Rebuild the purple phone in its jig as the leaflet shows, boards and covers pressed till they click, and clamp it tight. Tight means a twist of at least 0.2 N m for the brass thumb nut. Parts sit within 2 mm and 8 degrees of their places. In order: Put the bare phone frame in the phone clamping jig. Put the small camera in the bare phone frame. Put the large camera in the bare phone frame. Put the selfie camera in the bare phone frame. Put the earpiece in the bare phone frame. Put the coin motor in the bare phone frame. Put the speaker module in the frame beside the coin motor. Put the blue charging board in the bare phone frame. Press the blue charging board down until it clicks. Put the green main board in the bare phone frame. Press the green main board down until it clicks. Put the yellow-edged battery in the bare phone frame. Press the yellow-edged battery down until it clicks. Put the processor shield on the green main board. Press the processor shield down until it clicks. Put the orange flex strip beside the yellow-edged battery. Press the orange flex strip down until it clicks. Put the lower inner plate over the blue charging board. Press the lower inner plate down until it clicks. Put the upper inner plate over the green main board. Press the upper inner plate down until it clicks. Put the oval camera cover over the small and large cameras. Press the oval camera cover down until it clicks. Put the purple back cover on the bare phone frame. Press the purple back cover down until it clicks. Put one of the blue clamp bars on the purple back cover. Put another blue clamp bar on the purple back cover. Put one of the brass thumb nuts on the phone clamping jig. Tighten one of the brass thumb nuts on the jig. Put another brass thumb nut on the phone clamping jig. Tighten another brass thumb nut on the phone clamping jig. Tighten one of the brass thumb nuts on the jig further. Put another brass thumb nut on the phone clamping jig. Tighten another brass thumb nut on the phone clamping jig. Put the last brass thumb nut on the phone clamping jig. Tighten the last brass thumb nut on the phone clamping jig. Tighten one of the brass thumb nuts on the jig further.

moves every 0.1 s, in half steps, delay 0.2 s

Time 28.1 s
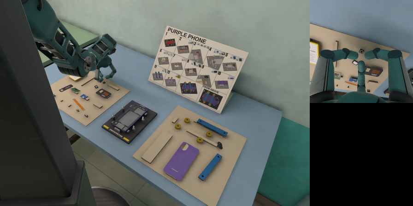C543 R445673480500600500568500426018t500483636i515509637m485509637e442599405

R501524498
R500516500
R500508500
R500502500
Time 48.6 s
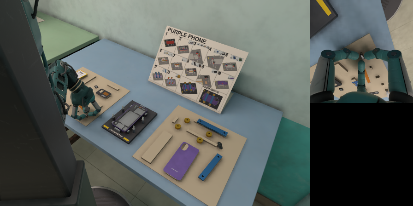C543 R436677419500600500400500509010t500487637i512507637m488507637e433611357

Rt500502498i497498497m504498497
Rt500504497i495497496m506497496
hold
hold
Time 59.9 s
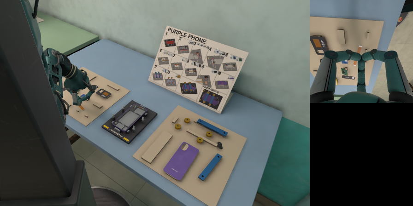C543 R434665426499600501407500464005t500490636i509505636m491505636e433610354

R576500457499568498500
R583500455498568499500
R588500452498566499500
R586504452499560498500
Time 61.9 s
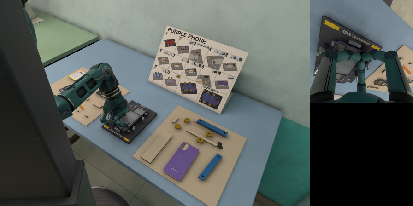C543 R470673406492599506419490557004t500490636i509505636m491505636e427610355

R502500499
R500500500499500498500
R499500502497500495500t500502499i496498497m504498497
Rt500501499i499499499m501499499
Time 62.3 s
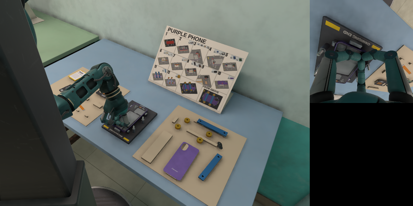C543 R471673405492599506419490557004t500490636i509505636m491505636e427610355

R500500500499500498500t500499500i501500500m499500500
Rt500498500i501501500m499501500
Rt500497500i502501500m498501500
Rt500497500i503502500m497502500
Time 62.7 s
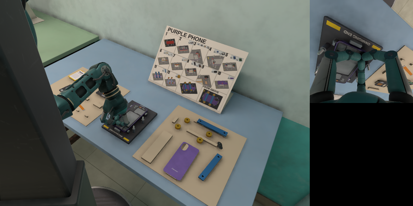C543 R470673406495600505418493557005t500489636i509505636m491505636e428610355

hold
hold
hold
R500496500i501501501
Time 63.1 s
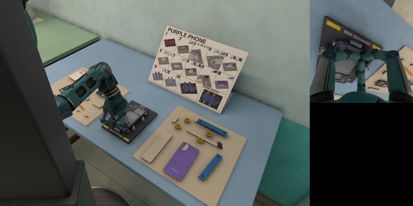C543 R471673405495600505418493557011t500486636i512507636m488507636e428610355

R500488500498500499500
R499472502495500495500
R499462502493500490500
R498472501492500492500
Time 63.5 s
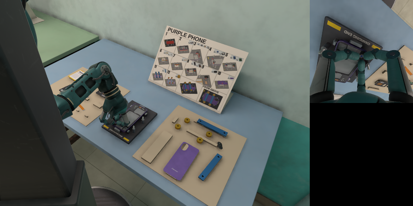C543 R470671405495600504418494557012t500486636i513507637m487507636e428610355

hold
hold
hold
hold
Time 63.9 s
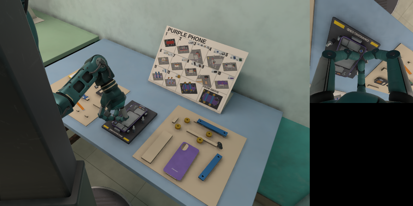C543 R470667406500600500418500557012t500486636i513507637m487507636e429611356

R494488515500498500500t500497501i502501500m498501500
R482478534500492500500t500495501i504502500m496502500
R467480566500478500500t500495500
R454490589500466500500
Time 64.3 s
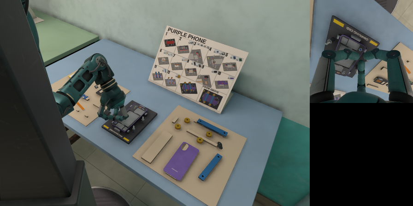C543 R469664409500600500417500556016t500483637i514508637m486508636e430611357

R449498602500454500500
R447500606499446502500
R448500604501442502500
R447500601501438502500
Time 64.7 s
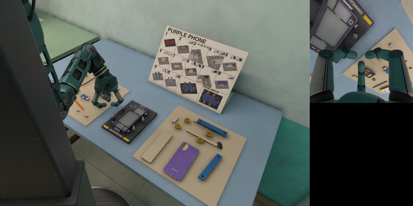C543 R458663429501600499404501527022t500480636i517510637m484509636e432611369

R447500601502436501500
R449500602502438501500
R449500602502440501500
R449504600502444501500
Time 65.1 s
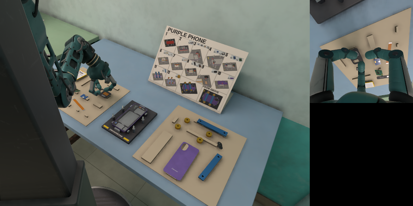C543 R447663450501600499402500483022t500480636i517510637m484510636e431609381

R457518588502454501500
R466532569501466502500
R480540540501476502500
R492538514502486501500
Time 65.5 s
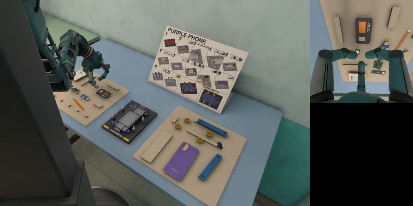C543 R437667468500600499413500451022t500480636i517510637m484510636e428604394

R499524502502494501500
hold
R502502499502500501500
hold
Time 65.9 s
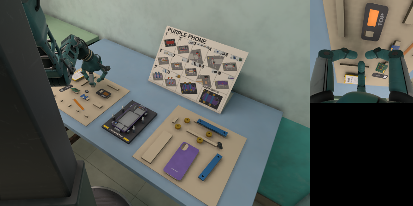C543 R436672470500600499417500445022t500480636i517510637m484510637e428604396

R501498498t500498500i502501500m498501500
R493486494502506501500t500492500i507504500m493504500
R487478486504514499500t500487501i512507501m488507501
R486482484509534498500t500487504i513507505m487508505
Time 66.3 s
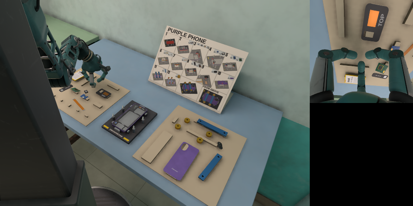C543 R436671470500600500416500446026t500478636i518511637m482511636e428604395

R488490484511554499500
R489496489513566497500t500496503
R488498490512568495500
R489500489512566493500
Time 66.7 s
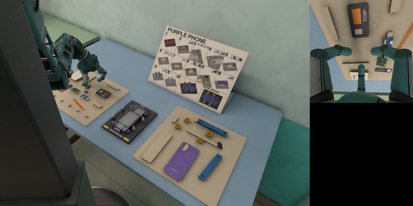C543 R433668466503600509401505484055t500465640i531518642m469518641e426605393

R489500489510564493500
R491500489508560492500
R490500491508552494500
R491500493505538495500
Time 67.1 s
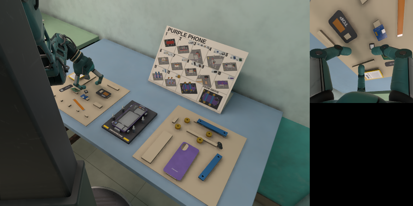C543 R431668464513598513404509525055t500465641i531518642m469518641e423603398

R493500494504526495500
R497500497501514498500
hold
hold
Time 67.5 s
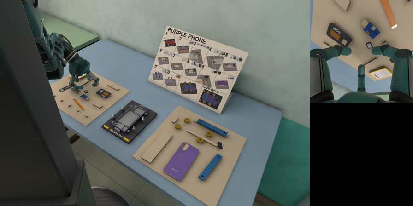C543 R430668463519597513411511545055t500465641i531518642m469518641e421601401

R502514501500500500500
R502528501
R502532501
R500528500
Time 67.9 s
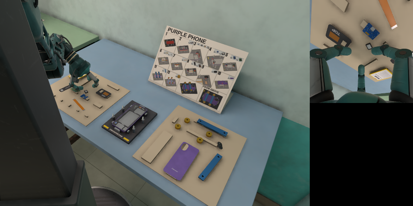C543 R430671463519597513411511545055t500465641i531518642m469518641e421600402

R500520500
R500510500
R507504504
R514500508
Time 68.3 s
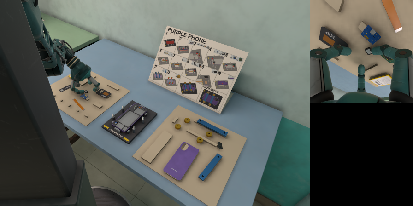C543 R430676463519597513411511545055t500465641i531518642m469518641e420599404

R516500511
R516500511
R516500511
R518500511
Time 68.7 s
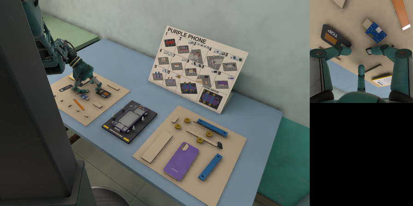C543 R434676465519597513411511545055t500465641i531518642m469518641e421598405

R516500511
R514498510
R509494505
R502490501
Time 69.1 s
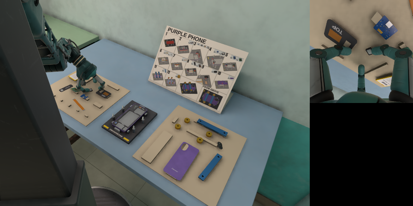C543 R437676467519597513411511545055t500465641i531518642m469518641e422597408

R497484497
R497478497
R498484499
R500494500
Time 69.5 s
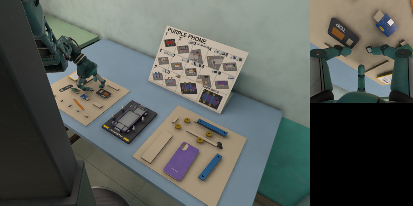C543 R437672467519597513411511545055t500465641i531518642m469518641e423598406

hold
hold
R499500498498488501500t500506496i496497495m505497495
R495500496496474505500t500512496i491495495m510494495
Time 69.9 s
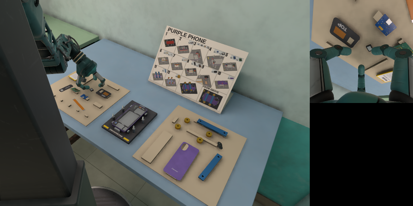C543 R437672467519597513411511545055t500465641i531518642m469518641e423598406

R491500493494456507500t500511497i490494496m510494496
R491500493492444508500i492495499m508495499
R493502494490438507500i495497499
R495502496490438507500i496498500m504498500
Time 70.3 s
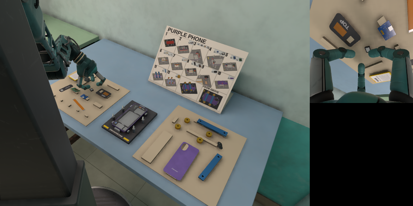C543 R435672466511599512402508517032t500476637i521512637m479512637e424602399

R493500496488438505500t500503499i499499499m501499499
R493500496488440505500t500505498i497498498m503498498
R493502496489444503500t500501500i499500500m501500500
R493500496491452502500t500500499i498499499m502499499
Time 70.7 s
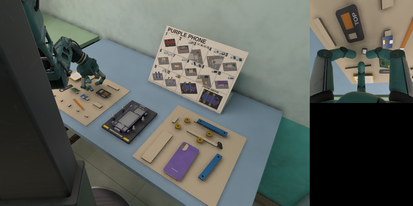C543 R433672465502600506404504472025t500479636i518510636m482510636e426605392

R493500496492464500500t500499501i501500501m499500501
R495500496494474500500
R496500499498486501500
hold
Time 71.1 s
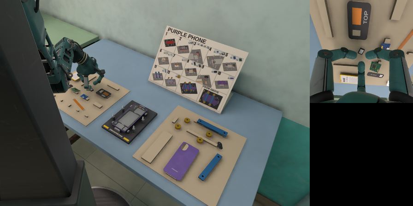C543 R432672464501600500416501446024t500479636i517510636m483510636e427606390

hold
hold
R500516500500498500500
R500530500
R500532500
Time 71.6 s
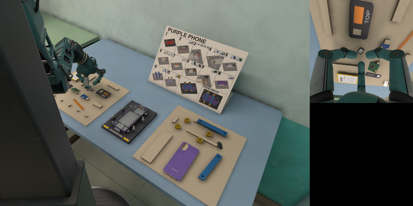C543 R432672464500600500417500445025t500479637i518510636m482510637e427606390

R500526500
R500516500
R500508500
hold
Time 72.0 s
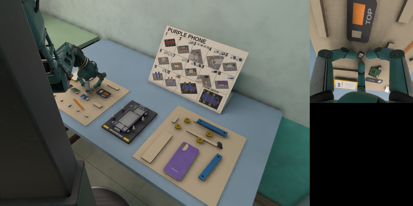C543 R432679464500600500417500444025t500479637i518510636m482510637e427606391

hold
hold
Rt500505500i496498500m504497500
hold
Rt500505500i496497500m505497500
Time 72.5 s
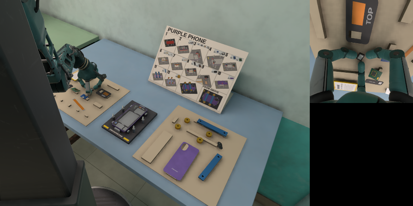C543 R432679464500600500417500444023t500480637i517510637m483510637e427606391

Rt500500499i499499499m501499499
Rt500502498i496498497m504498497
Rt500503498i496497497m504498497
Ri495497497m505497497
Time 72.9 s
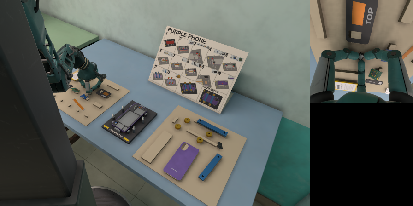C543 R432679464500600500417500444015t500484636i514508636m487508636e427606391

hold
hold
R501478498
R504452493500502500500
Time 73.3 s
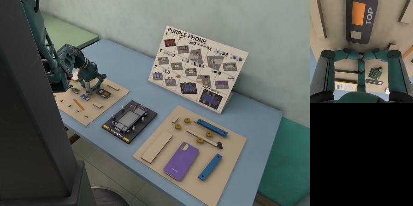C543 R432679464500600500417500444015t500484636i514508636m487508636e427606391

R520436472500512500500
R538434446500526500500
R555456424500538500500
R564482412498544499500
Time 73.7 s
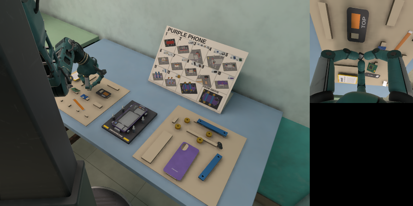C543 R436667459500600501413500452015t500484636i514508636m487508636e429608384

R568498405498550499500
R568500405498554499500
R568500405498556499500
R568500405498556499500
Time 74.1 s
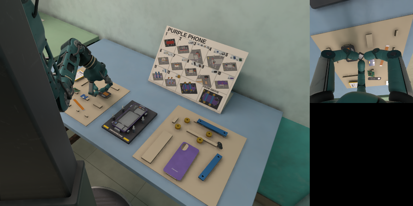C543 R450665440500600501401500485015t500484636i514508636m487508636e432610371

R568502405498556499500
R570502405498556499500
R570500405499552498500
R568500407499548498500
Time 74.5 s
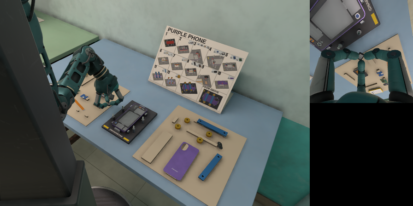C543 R464665420499600500403499525015t500484636i514508636m487508636e431611360

R561504415498540499500
R552508427498530499500
R537516448499520498500
R523522469499512498500
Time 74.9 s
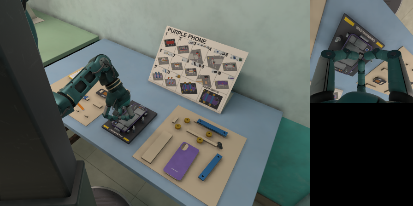C543 R477665402499600501415499552015t500484636i514508636m487508636e427610355

R512516487499506498500
hold
hold
hold
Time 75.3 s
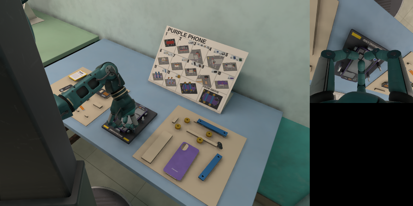C543 R480668398500600500418500557015t500484636i514508636m487508636e426610355

R500506500496500507500
R499510502494500515500
R499512502495500519500
R499512502495500517500
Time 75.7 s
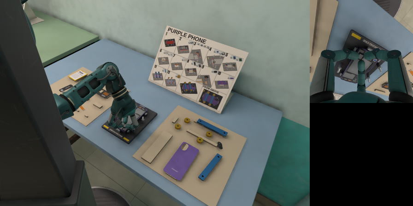C543 R480669398495600498418497557015t500484636i514508636m487508636e428611357

R500512500497500512500
R500512500
R498510499
hold
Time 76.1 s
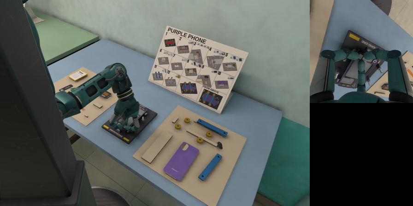C543 R480672398487599495418492557015t500484636i514508636m487508636e430611361

R502502501t500504497
hold
R504502501
hold
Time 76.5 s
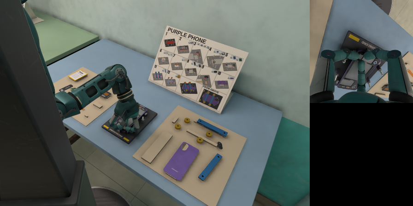C543 R480673398487599495418492557015t500484636i514508636m487508636e430611361

R502502501501500496500
R500500500502500492500t500503499i496498498m504498498
R498500499t500501499i499499499m501499499
R498500499501500496500t500499500i501500500m499500500
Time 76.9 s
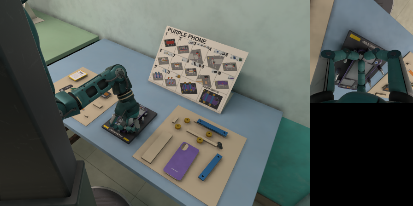C543 R480673398490599496418494557015t500484636i514508636m487508636e430611360

Rt500498500i501501500m499501500
R500500500500500500500t500497500i502501500m498501500
Rt500497500i503501500m497502500
hold
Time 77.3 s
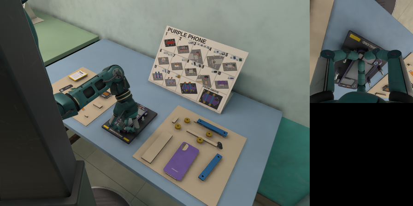C543 R480673398491600497418495557017t500483636i515509636m486508636e429611359

hold
hold
R500494500
R500486500
R500468500502500494500
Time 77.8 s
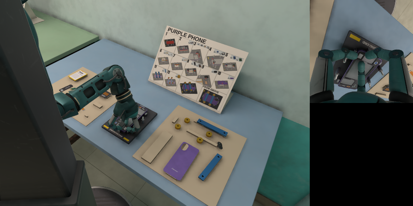C543 R480673398491600497418494557022t500481635i517510636m483510636e429611359

R498452499503500490500t500500501
R498442499503500488500
R498444499503500488500
R498466499504500493500
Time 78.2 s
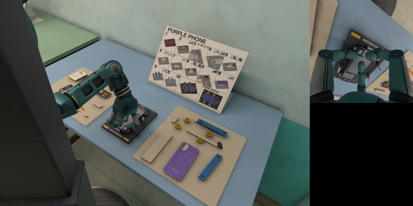C543 R480665398496600498418497557022t500481636i517510636m483510636e428611357

R501488498
R502500501500500500500
hold
Rt500499501i501500501m499500501
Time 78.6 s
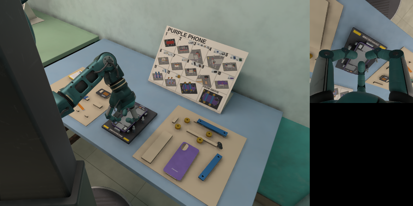C543 R480659398500600500418500557022t500481637i517510636m483510636e427610356

Rt500492507i507504507m493504507
Rt500475515i524514516m476514516
Rt500453517i540523517m460523517
Rt500449509i547527509m453527509
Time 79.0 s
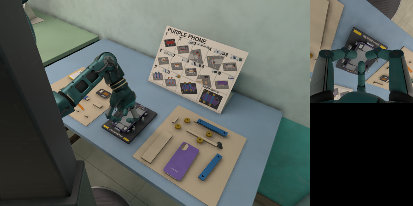C543 R480659398500600500418500557031t500476641i520512640m480512640e427610356

Rt500463501i532519501m468519501
Rt500479497i519511497m481511497
hold
hold
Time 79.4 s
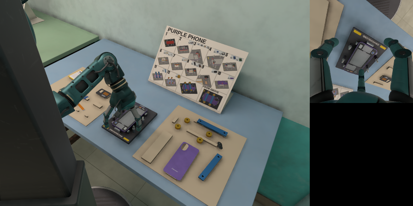C543 R480659398500600500418500557144t500419653i569540653m431540653e427610356

R481496517500492500500t500503500i499499500m501500500
R458492538500480500500t500515500i493496500m506496500
R435494561500460500500i490494500m510494500
R419498575500444500500i490494499m509495499
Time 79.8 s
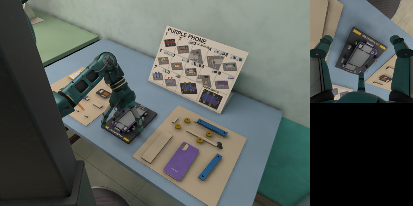C543 R478658401500600500416500554148t500418653i571541653m429541653e427610355

R415500580499434502500t500505499i491495499m509495499
R421500575499430502500i490494500m510494500
R426500571501428502500t500504500i489494500m511494500
R432500564501432502500t500505500i489494500m511494500
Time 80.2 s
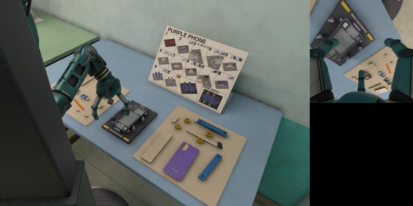C543 R462658415501600499401501516119t500432652i558534652m441534652e430611355

R450500546501450502500t500508500i489494500m510494500
R469500529501470502500t500508500i489494500m511494500
R481500517501480502500t500508500i489494500m511494500
R483500516502482501500t500508500i490494500m510494500
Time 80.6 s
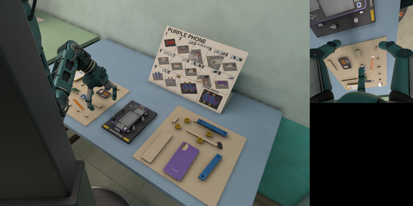C543 R449658427501600499403501474095t500439652i546526652m453527652e432611358

R483500516502482501500t500509500i490494500m510494500
R483500518500482500500t500509500i490494500m510494500
R483500518500482500500t500512500i490494500m510494500
R483500518500482500500t500512500i490494500m510494500
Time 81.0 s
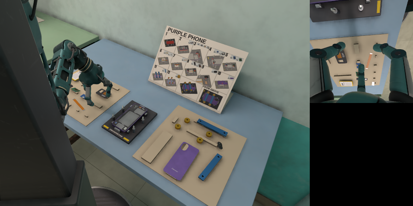C543 R445658430501600500408500462069t500450652i534519652m465520653e432611359

R483500518500482500500t500512500i490494500m510494500
R481500517500484500500t500512500i496498500m505497500
R480500519501484502500t500512500i496498500m505497500
R480500519501482502500t500512500
